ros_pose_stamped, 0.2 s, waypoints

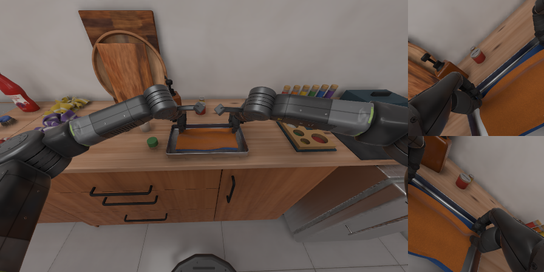R 585 -124 43, 8 0 -100, 99 7 8, 0, tips 16 38 123, 23 52 125, 6 53 125, -10 43 56, -22 42 51. L 591 91 45, 8 0 -100, -99 8 -8, 0, tips 14 -38 125, 22 -50 125, 4 -47 126, -10 -43 56, -22 -42 51. Base. Head 0 36. Camera 148 0 414, 73 0 -68, 0 -100 0
right_pose: {position: {x: 0.5846, y: -0.1244, z: 0.0426}, orientation: {x: 0.681, y: 0.732, z: 0.028, w: 0.027}}
right_gripper: {position: 0.0000}
right_thumb: {thumb_x: 0.0156, thumb_y: 0.0376, thumb_z: 0.1235}
right_index: {index_x: 0.0234, index_y: 0.0524, index_z: 0.1254}
right_middle: {middle_x: 0.0064, middle_y: 0.0526, middle_z: 0.1251}
right_ring: {ring_x: -0.0099, ring_y: 0.0433, ring_z: 0.0558}
right_little: {little_x: -0.0223, little_y: 0.0418, little_z: 0.0506}
left_pose: {position: {x: 0.5915, y: 0.0905, z: 0.0449}, orientation: {x: -0.676, y: 0.736, z: -0.028, w: 0.027}}
left_gripper: {position: 0.0000}
left_thumb: {thumb_x: 0.0145, thumb_y: -0.0382, thumb_z: 0.1248}
left_index: {index_x: 0.0225, index_y: -0.0498, index_z: 0.1254}
left_middle: {middle_x: 0.0044, middle_y: -0.0474, middle_z: 0.1258}
left_ring: {ring_x: -0.0104, ring_y: -0.0426, ring_z: 0.0562}
left_little: {little_x: -0.0218, little_y: -0.0417, little_z: 0.0512}
base: {forward: 0.0000, left: 0.0000, turn_left: 0.000}
head: {pan: -0.001, tilt: 0.620}

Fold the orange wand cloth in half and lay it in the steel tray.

right_pose: {position: {x: 0.5885, y: -0.1244, z: 0.0384}, orientation: {x: 0.680, y: 0.730, z: 0.049, w: 0.043}}
right_thumb: {thumb_x: 0.0172, thumb_y: 0.0573, thumb_z: 0.1155}
right_index: {index_x: 0.0207, index_y: 0.0415, index_z: 0.1209}
right_middle: {middle_x: 0.0051, middle_y: 0.0440, middle_z: 0.1205}
right_ring: {ring_x: -0.0100, ring_y: 0.0435, ring_z: 0.0557}
right_little: {little_x: -0.0220, little_y: 0.0418, little_z: 0.0505}
left_pose: {position: {x: 0.5963, y: 0.0903, z: 0.0418}, orientation: {x: -0.675, y: 0.735, z: -0.048, w: 0.043}}
left_gripper: {position: 0.0003}
left_thumb: {thumb_x: 0.0171, thumb_y: -0.0619, thumb_z: 0.1152}
left_index: {index_x: 0.0200, index_y: -0.0383, index_z: 0.1204}
left_middle: {middle_x: 0.0051, middle_y: -0.0360, middle_z: 0.1194}
left_ring: {ring_x: -0.0107, ring_y: -0.0428, ring_z: 0.0558}
left_little: {little_x: -0.0211, little_y: -0.0408, little_z: 0.0518}
head: {pan: 0.001, tilt: 0.620}
